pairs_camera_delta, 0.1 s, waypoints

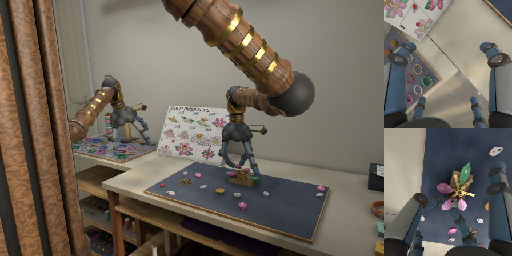R 188 148 1106, 4 98 22, -90 13 -41, 23, tips 0 -23 178, 131 0 169, 0 20 177, -130 0 170. L -298 57 1306, 22 85 48, 83 9 -55, 195, tips 0 110 179, 110 0 179, 0 -110 179, -110 0 179. Base. Camera 470, -4 -98 -21

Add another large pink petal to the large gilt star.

R: position x=-2 y=+1 z=+1 rotation rx=+0.0 ry=-0.1 rz=+0.1 grip=-15 thumb thumb_x=+0 thumb_y=+1 thumb_z=-1 index index_x=+4 index_y=+0 index_z=-4 middle middle_x=+0 middle_y=-2 middle_z=-2 ring ring_x=-4 ring_y=+0 ring_z=-3 | L: position x=+0 y=+0 z=+0 rotation rx=-0.5 ry=-0.1 rz=+0.2 | base forward=+0 left=+0 turn_left=+0.0
